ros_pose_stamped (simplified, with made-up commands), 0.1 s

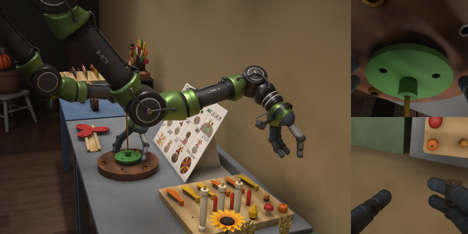R 587 -635 228, 13 -37 -92, 33 89 -31, 43, tips 0 -30 146, 12 29 146, -12 30 146. L 510 -29 56, -43 -6 -90, 15 -99 0, 118, tips 0 68 145, 12 -67 147, -12 -67 147. Base. Camera -458 -1070 685, 72 61 -32, 65 -76 3
right_pose: {position: {x: 0.5874, y: -0.6352, z: 0.2280}, orientation: {x: 0.152, y: 0.969, z: -0.174, w: 0.092}}
right_gripper: {position: 0.0428}
right_thumb: {thumb_x: 0.0000, thumb_y: -0.0304, thumb_z: 0.1457}
right_index: {index_x: 0.0115, index_y: 0.0294, index_z: 0.1465}
right_middle: {middle_x: -0.0115, middle_y: 0.0297, middle_z: 0.1463}
left_pose: {position: {x: 0.5103, y: -0.0288, z: 0.0563}, orientation: {x: 0.973, y: 0.072, z: -0.221, w: 0.015}}
left_gripper: {position: 0.1178}
left_thumb: {thumb_x: 0.0000, thumb_y: 0.0682, thumb_z: 0.1452}
left_index: {index_x: 0.0115, index_y: -0.0666, index_z: 0.1467}
left_middle: {middle_x: -0.0115, middle_y: -0.0669, middle_z: 0.1465}
base: {forward: 0.0000, left: 0.0000, turn_left: 0.000}

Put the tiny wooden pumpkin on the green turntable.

right_pose: {position: {x: 0.5845, y: -0.6338, z: 0.1773}, orientation: {x: 0.144, y: 0.977, z: -0.129, w: 0.091}}
right_gripper: {position: 0.0429}
right_thumb: {thumb_x: 0.0000, thumb_y: -0.0302, thumb_z: 0.1456}
right_index: {index_x: 0.0115, index_y: 0.0299, index_z: 0.1464}
right_middle: {middle_x: -0.0115, middle_y: 0.0298, middle_z: 0.1462}
left_pose: {position: {x: 0.5220, y: -0.0255, z: 0.0784}, orientation: {x: 0.973, y: 0.068, z: -0.221, w: 0.014}}
left_gripper: {position: 0.0998}
left_thumb: {thumb_x: 0.0000, thumb_y: 0.0552, thumb_z: 0.1452}
left_index: {index_x: 0.0115, index_y: -0.0546, index_z: 0.1467}
left_middle: {middle_x: -0.0115, middle_y: -0.0549, middle_z: 0.1465}
base: {forward: 0.0001, left: 0.0001, turn_left: 0.000}
